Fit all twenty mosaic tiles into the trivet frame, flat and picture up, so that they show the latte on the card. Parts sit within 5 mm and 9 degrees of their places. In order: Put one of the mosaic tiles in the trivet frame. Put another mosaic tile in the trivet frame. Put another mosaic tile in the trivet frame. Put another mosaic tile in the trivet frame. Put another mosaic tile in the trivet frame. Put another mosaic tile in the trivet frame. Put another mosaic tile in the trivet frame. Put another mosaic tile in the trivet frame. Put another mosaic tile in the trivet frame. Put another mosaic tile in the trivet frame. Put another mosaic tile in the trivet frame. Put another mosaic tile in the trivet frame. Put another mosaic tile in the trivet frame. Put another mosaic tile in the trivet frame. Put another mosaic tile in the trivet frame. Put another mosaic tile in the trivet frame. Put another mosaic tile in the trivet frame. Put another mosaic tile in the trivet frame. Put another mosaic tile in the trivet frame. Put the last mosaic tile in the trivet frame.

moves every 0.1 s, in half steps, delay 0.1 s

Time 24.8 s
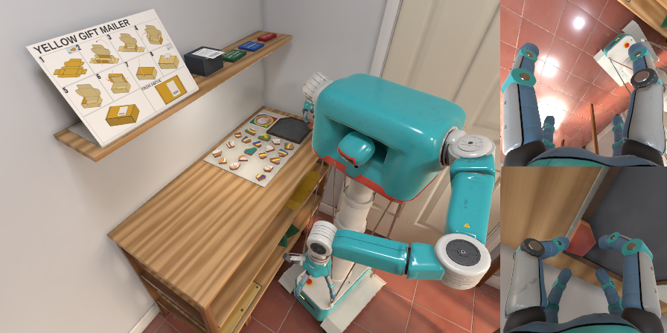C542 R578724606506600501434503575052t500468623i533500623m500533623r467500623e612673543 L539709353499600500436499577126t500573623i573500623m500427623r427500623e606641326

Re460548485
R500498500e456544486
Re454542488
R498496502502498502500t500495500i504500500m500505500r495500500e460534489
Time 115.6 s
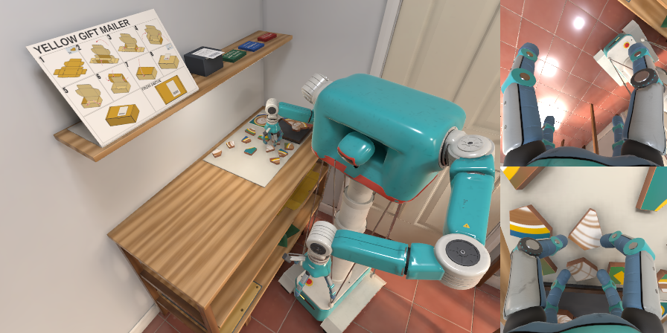C542 R518729559500600501475499597057t500465623i536500623m500535623r465500623e589688546 L539709353499600500436499577126t500573623i573500623m500427623r427500623e606641326

R488516485498528502500e490512489
R495508493498514500500
hold
hold
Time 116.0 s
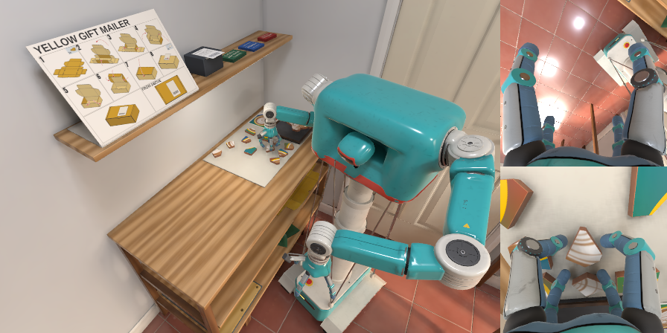C542 R515733556500600500493500600057t500465623i536500623m500535623r465500623e587690545 L539709353499600500436499577126t500573623i573500623m500427623r427500623e606641326

hold
hold
R500506500
R500516502
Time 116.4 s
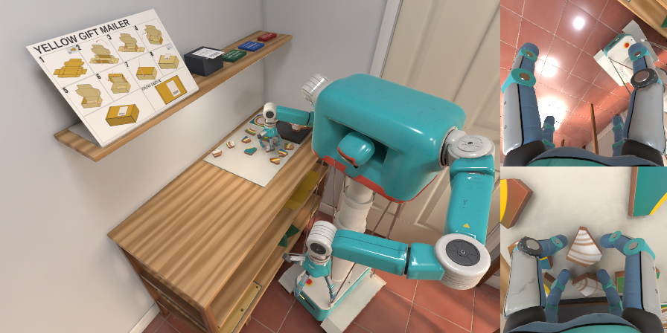C542 R515733556500600500493500600057t500465623i536500623m500535623r465500623e587690545 L539709353499600500436499577126t500573623i573500623m500427623r427500623e606641326

R500518500
R500512500t500504500i496500500m500496500r504500500
R500506500t500505500i495500500m500495500
Rt500505500i495500500r504500500
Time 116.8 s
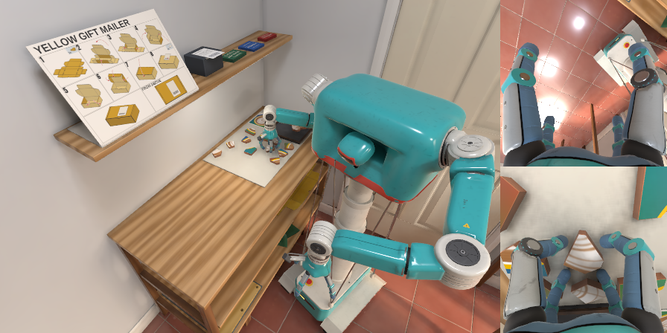C542 R515736556500600500493500600056t500466623i535500623m500535623r466500623e587690544 L539709353499600500436499577126t500573623i573500623m500427623r427500623e606641326

Rt500505500i495500500m500495500r504500500
Rt500505500i495500500m500495500r504500500
Rt500505500i495500500m500495500r504500500
Rt500501500i495500500m500501500r504500500
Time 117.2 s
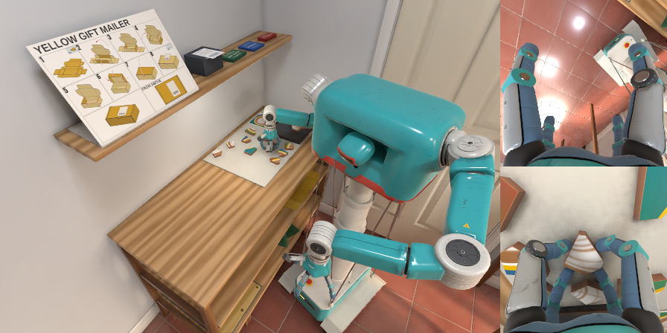C542 R515736556500600500493500600043t500473623i528500623m500529623r471500623e587690544 L539709353499600500436499577126t500573623i573500623m500427623r427500623e606641326

Ri495500500m500501500r504500501
Rt500502499i499500499m500498499r499500500
Rt500509497i491500497m500489497r508500497
Rt500514495i482500493m500481493r517500493
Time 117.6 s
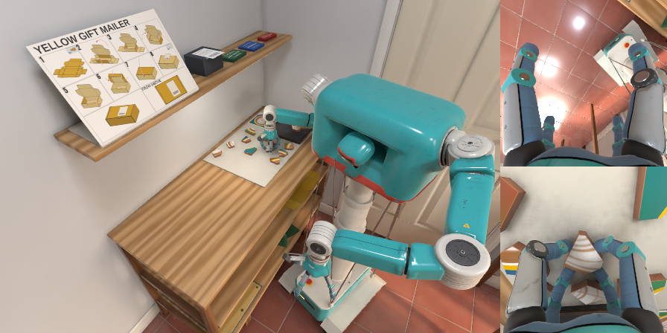C542 R515736556500600500493500600043t500473623i527500623m500529623r472500623e587690544 L539709353499600500436499577126t500573623i573500623m500427623r427500623e606641326

Rt500518493i476500489m500476490r523500490
Rr521500490
Rt500512495i483500493m500484494r514500494
R500496500
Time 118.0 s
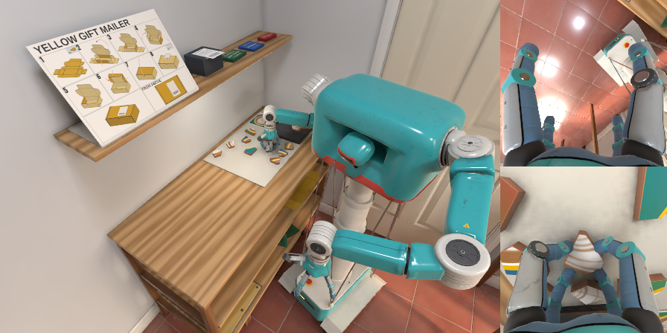C542 R515736556500600500493500600039t500475623i526500623m500527623r475500622e587690544 L539709353499600500436499577126t500573623i573500623m500427623r427500623e606641326

R500486500r513500495
R502476502
R505464507500494500500
R508456515500486500500e507470537
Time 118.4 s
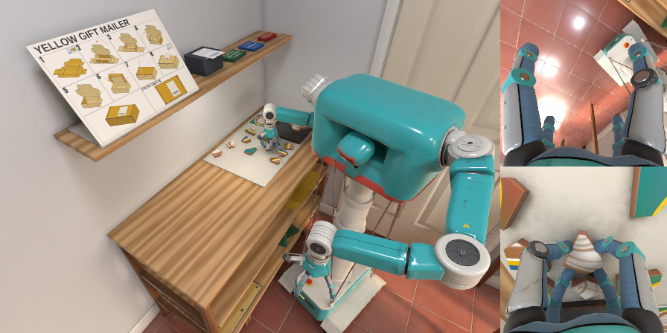C542 R516733556500600500492500600040t500474623i526500623m500527623r475500622e587690545 L539709353499600500436499577126t500573623i573500623m500427623r427500623e606641326

R517460534502470498500e518446560
R525470551501454496500e522438562
R535482568501438494500e526442547
R541492579501426492500e527442539
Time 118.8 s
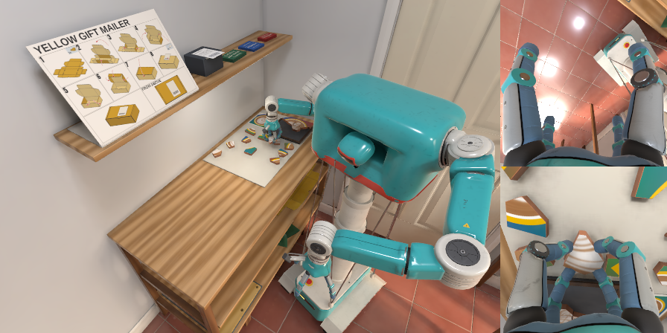C542 R519726564501600502466499594040t500474623i526500623m500527623r475500622e590681555 L539709353499600500436499577126t500573623i573500623m500427623r427500623e606641326

R542498587501420490500t500513495i482499492m501483494r515499494e524436541
R542500587501418490500t500515494i480499491m501481493r517499493e518448532
R544498587500418488500t500516493i478499490m501479491r519499492e514472512
R544498585498420488500t500517493i477499489m501478491r520499491e506494501
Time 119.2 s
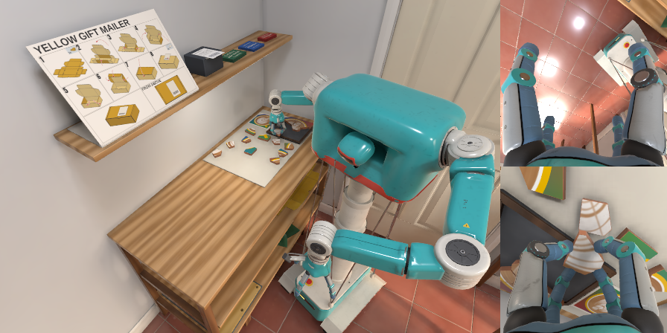C542 R527726581506600505424502565039t500474623i526500623m500527623r475500622e595668563 L539709353499600500436499577126t500573623i573500623m500427623r427500623e606641326

R544500585496420486500i477499489m501478491r520499491e502500498
R541504583496420486500i477499489m501478491r520499491e498500500
R539508578496426488500i477499489m501478491r520499491e494500503
R533510564496438488500i477499489m501478491r520499491e493502505
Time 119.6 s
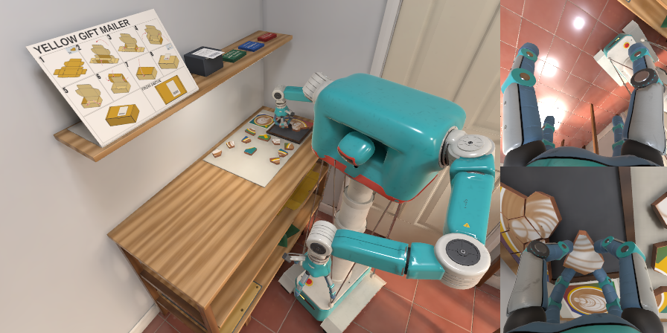C542 R538727601512599509401512505039t500475623i526500623m500527623r475500622e595667563 L539709353499600500436499577126t500573623i573500623m500427623r427500623e606641326

R522508545497456492500i477499489m501478491r520499491e492506501
R512504527497472494500t500514494i480498491m501481493r517498493e492512497
R506502511499486496500t500512495i483498493m501485495r513498495e495510495
Ri483498493m501485494r513498495
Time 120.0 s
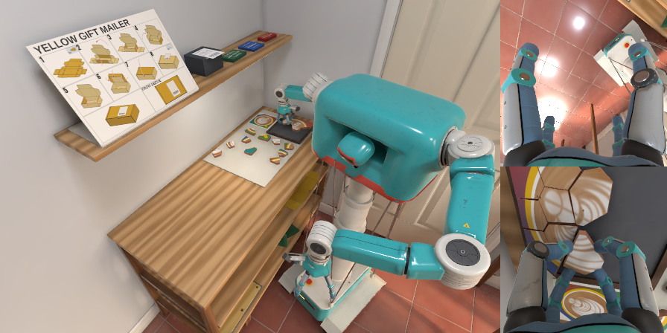C542 R542729610515598511404517476039t500474623i526500623m500527623r475500622e594668564 L539709353499600500436499577126t500573623i573500623m500427623r427500623e606641326

Ri483498493m502485494r513498495
Ri483498493m502484494r514498495
R500498500i483498493m502485494r514498495
R500500498502500500500i483498493m502485494r514498494
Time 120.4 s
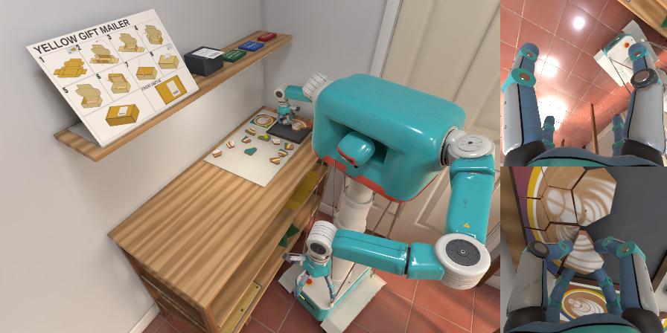C542 R542729610515598511405518476040t500474623i526500623m500527623r475500622e594669563 L539709353499600500436499577126t500573623i573500623m500427623r427500623e606641326

R500502498506500499500i483498493m502485494r514498494
R500506498i483498493m502485494r514498494
R500508500i483498493m502485494r514498494
R500510500i483498493m502485495r513498495
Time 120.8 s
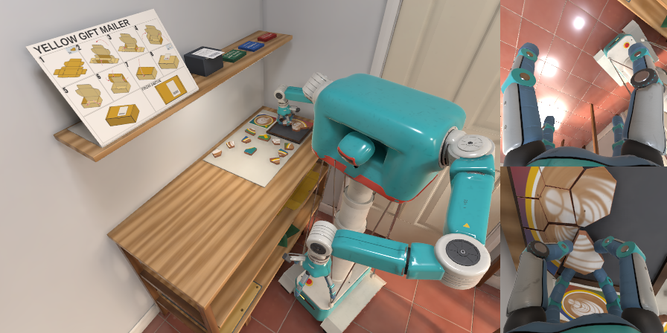C542 R542730610516598514405519476040t500474623i526500623m500527623r475500622e594669563 L539709353499600500436499577126t500573623i573500623m500427623r427500623e606641326

R500510500i483498493m502485495r513498495
R500508500i483498493m502485495r513498495
R500508500i483498493m502485495r513498495
R502506500i483498493m502485495r513498495
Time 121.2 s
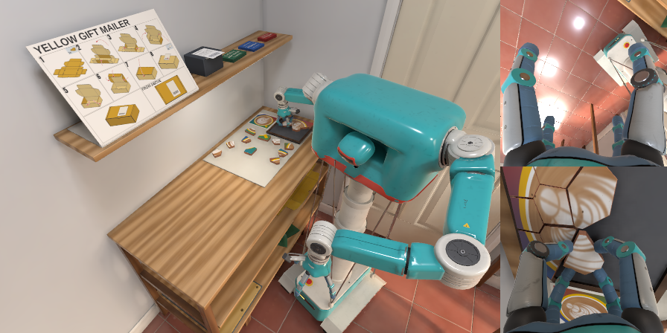C542 R542732610516598514405519476040t500474623i526500623m500527623r475500622e593670562 L539709353499600500436499577126t500573623i573500623m500427623r427500623e606641326

R504502501t500511496i485498494m502487496r512498496
R504498501t500504499i494499498m501494499r505499499
Rt500499500i501500500m500501500r499500500
Rt500498500i502500500m500502500r498500500
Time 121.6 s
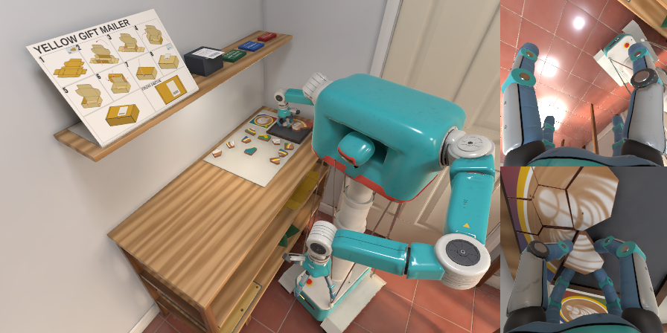C542 R542733610516598514405519476041t500474623i526500623m500528623r474500623e593671562 L539709353499600500436499577126t500573623i573500623m500427623r427500623e606641326

Rt500497500i503500500m500503500r497500500
Rt500497500i503500500m500504500r496500500
Rt500497500i503500500
Ri503500500m500501500
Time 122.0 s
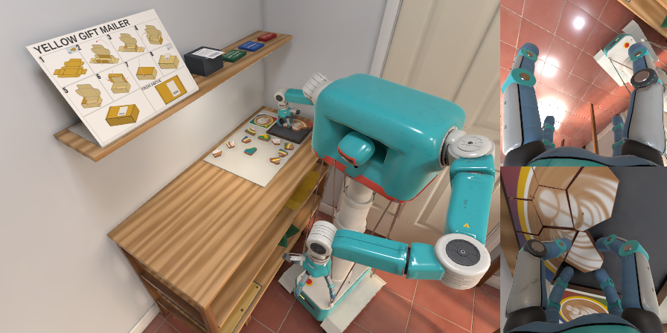C542 R542733610516598514405519476048t500470624i530500623m500532623r471500623e593671562 L539709353499600500436499577126t500573623i573500623m500427623r427500623e606641326

Rt500498500r498500500
hold
hold
hold
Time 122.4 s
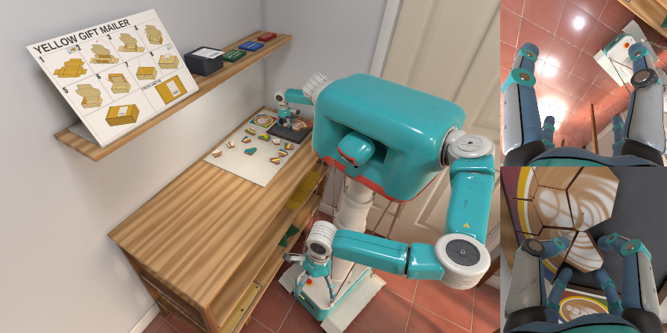C542 R542733610516598514405519476051t500468624i532500623m500532623r468500623e593671562 L539709353499600500436499577126t500573623i573500623m500427623r427500623e606641326

R500490500
R500482500
R499474492
R495468478500502502500t500497500i504500500m500504500r496500500
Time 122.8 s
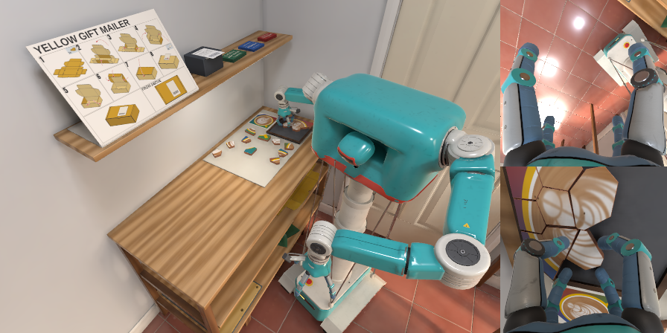C542 R543731610516598514405519476051t500468624i532500623m500532623r468500623e594670562 L539709353499600500436499577126t500573623i573500623m500427623r427500623e606641326

R487472451499506504500t500496500i505500500m500505500r495500500
R480478424497510506500i504500500m500504500
R472488399497514506500
R466494381497518508500e506544457
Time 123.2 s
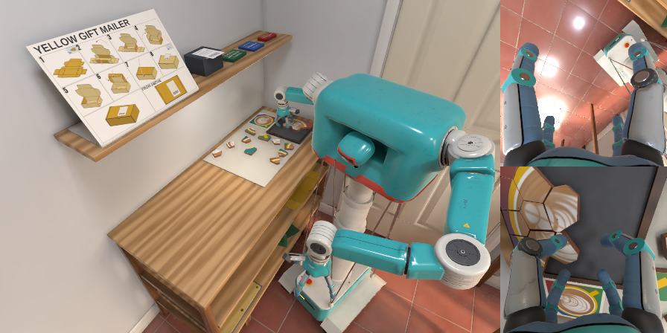C542 R539726597513598512403515481059t500464624i536500623m500536623r464500623e597670560 L539709353499600500436499577126t500573623i573500623m500427623r427500623e606641326

R463498372495520511500e499552450
R465498372493518509500e495550448
R467498373493518509500e491546449
R465500372493518509500e491532465
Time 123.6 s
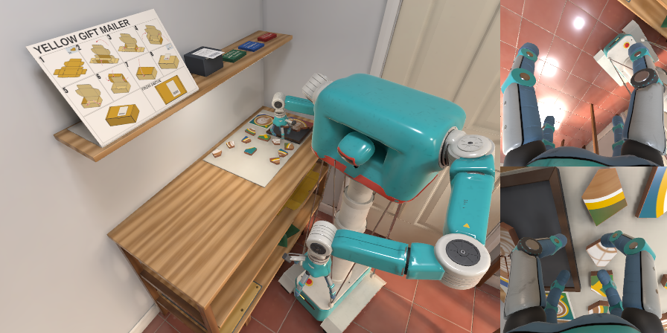C542 R531725570508599507400508494060t500464624i537500623m500537623r463500623e597680550 L539709353499600500436499577126t500573623i573500623m500427623r427500623e606641326

R465506372495518509500e490520483
R465512375495518509500e485516494
R469520387493518507500e480522487
R475524402495516505500e478530471
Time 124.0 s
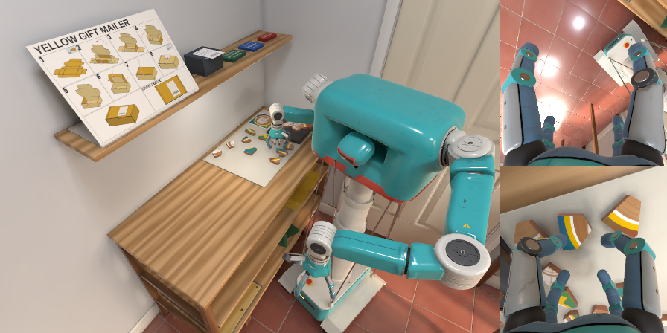C542 R524728542502600503400501507060t500464624i537500623m500537623r463500623e595686545 L539709353499600500436499577126t500573623i573500623m500427623r427500623e606641326

R483522432497510504500
R491516459496506503500
R496508482
hold
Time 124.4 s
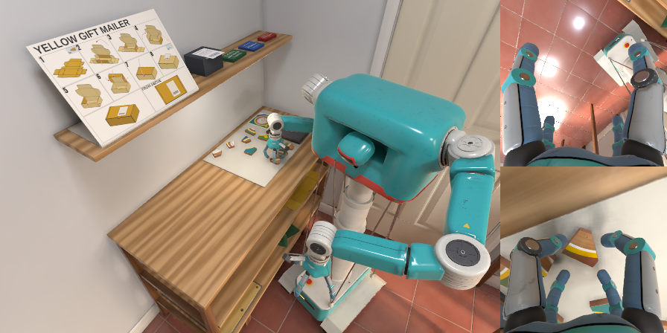C542 R520732529500600500401500515060t500464624i537500623m500537623r463500623e591691539 L539709353499600500436499577126t500573623i573500623m500427623r427500623e606641326

hold
hold
hold
hold
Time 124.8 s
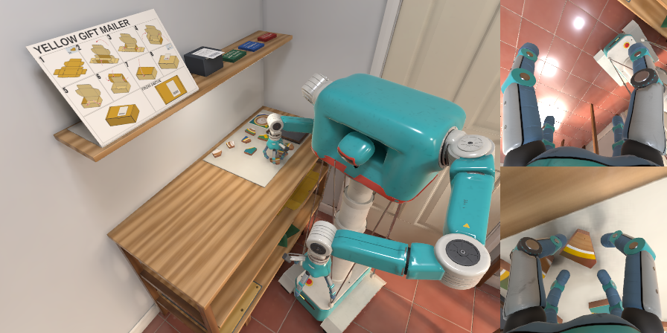C542 R520733529500600500401500515060t500464624i537500623m500537623r463500623e591691538 L539709353499600500436499577126t500573623i573500623m500427623r427500623e606641326

R502498502
hold
hold
hold
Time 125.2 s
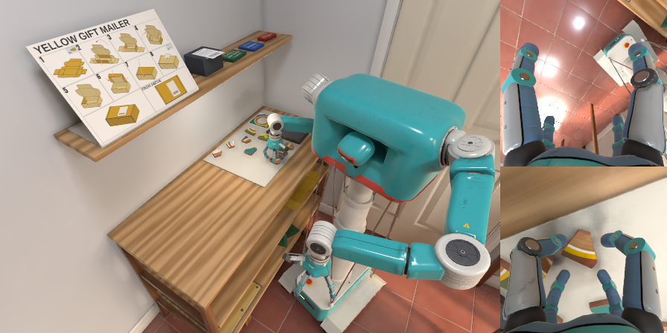C542 R520733529500600500401500515060t500464624i537500623m500537623r463500623e591691539 L539709353499600500436499577126t500573623i573500623m500427623r427500623e606641326

R500508500
R500516500500498502500
R500518500
R502514502t500505500i496500500m500495500r504500500
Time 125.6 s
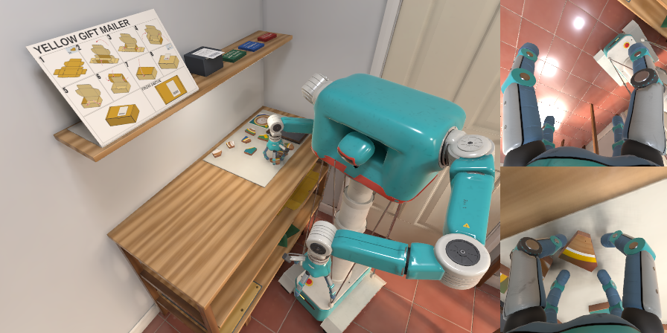C542 R520735529499600500401499514060t500464624i537500623m500537623r463500623e592691538 L539709353499600500436499577126t500573623i573500623m500427623r427500623e606641326

Rt500506500i495500500r505500500
R500500500t500506500i495500500m500495500r505500500
R500498500t500506500i495500500m500495500r505500500
Rt500501500i495500500m500497500r505500500
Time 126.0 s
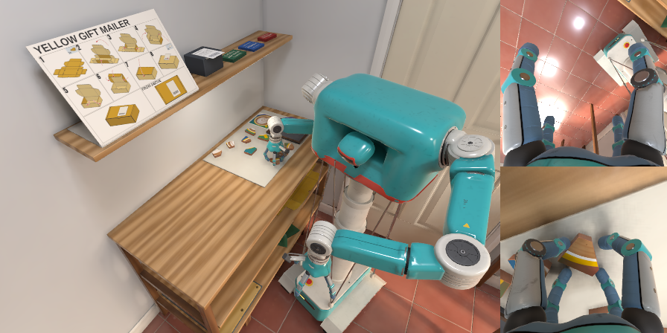C542 R520737529499600500401499514050t500469624i532500623m500532623r468500623e592691538 L539709353499600500436499577126t500573623i573500623m500427623r427500623e606641326

Ri495500500m500499500r505500500
Rt500500499i495500500r505500500
Ri495500500r505500500
Ri495500500r505500500
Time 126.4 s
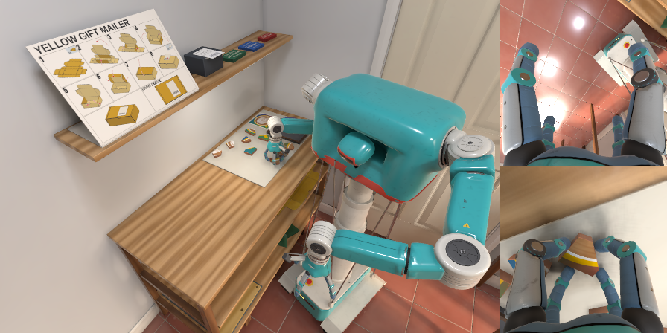C542 R520737529499600500401499514050t500469624i526500623m500532624r474500623e592691538 L539709353499600500436499577126t500573623i573500623m500427623r427500623e606641326

Ri495500500r505500500
Ri498500499m500497499r501500499
Rt500508498i490500496m500488497r509500497
Rt500514495i481500491m500480493r518500492
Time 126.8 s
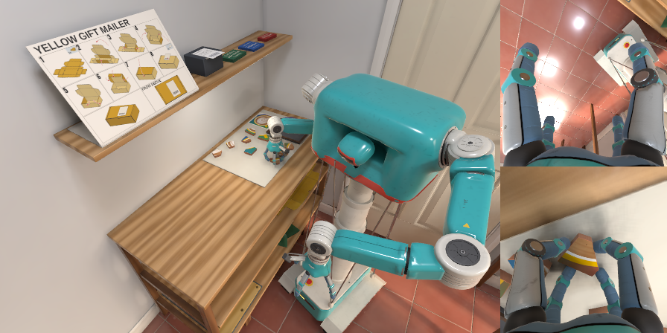C542 R520737529499600500401499514049t500469623i524500624m500532623r476500623e592691538 L539709353499600500436499577126t500573623i573500623m500427623r427500623e606641326

Rt500518493i477500488m500476490r523500489
Ri478500489
hold
Ri479500490m500478491
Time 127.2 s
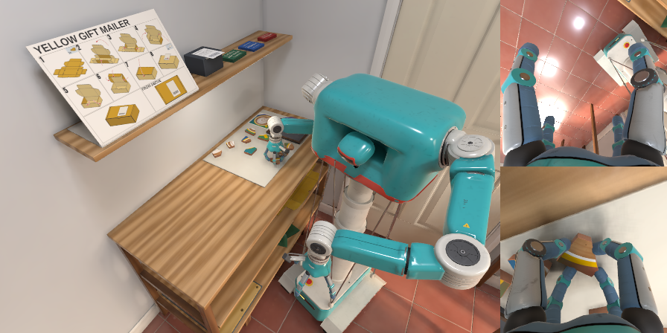C542 R520737529499600500401499514046t500470623i522500622m500529623r477500623e592691538 L539709353499600500436499577126t500573623i573500623m500427623r427500623e606641326

hold
hold
hold
R500496500
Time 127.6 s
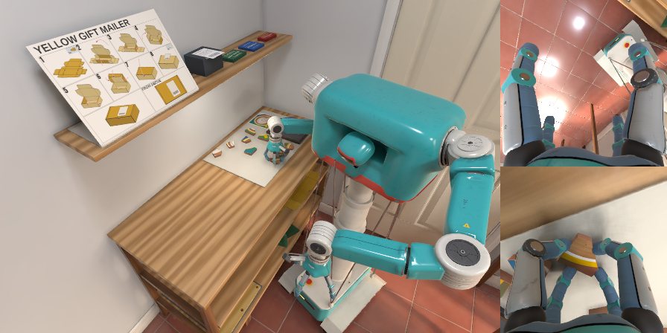C542 R520737529499600500401499514046t500470623i522500622m500529623r477500623e592691538 L539709353499600500436499577126t500573623i573500623m500427623r427500623e606641326

R500488500
R500476502500502500500
R505462507502506500500
R508456515502512500500e501490520
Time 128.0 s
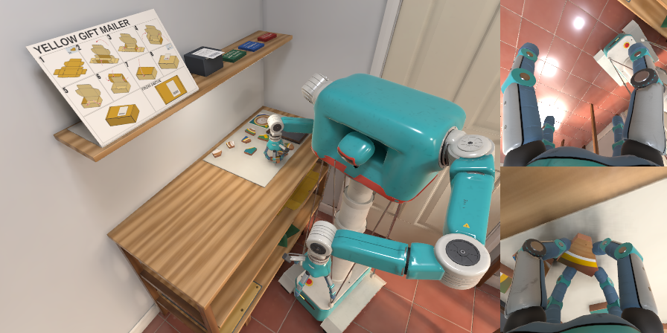C542 R520733529499600500401499515046t500470623i522500622m500529623r477500623e592691538 L539709353499600500436499577126t500573623i573500623m500427623r427500623e606641326

R513460539502528500500e509474537
R522470562504546499500i479499490r521499489e521464540
R542482571504562499500i479499490r521499489e545468506
R560492573506572501500i479499490r521499489
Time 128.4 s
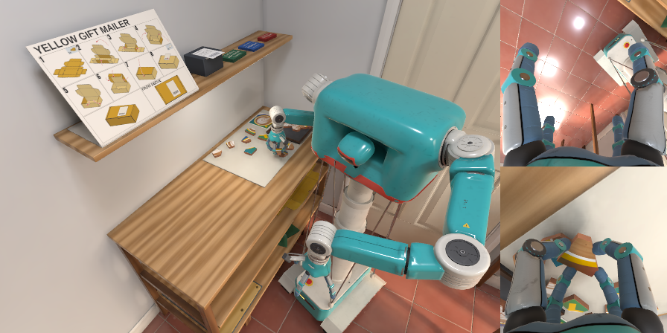C542 R524726539500600503408498539046t500470623i522500622m500529623r478500623e594686544 L539709353499600500436499577126t500573623i573500623m500427623r427500623e606641326

R568498570508576503500i479498490r521498489
R568500570508578503500i479498490r521498489
R564500572511578505500i480498490r521498489
R564498572511578505500i480498490r521498489e543472476
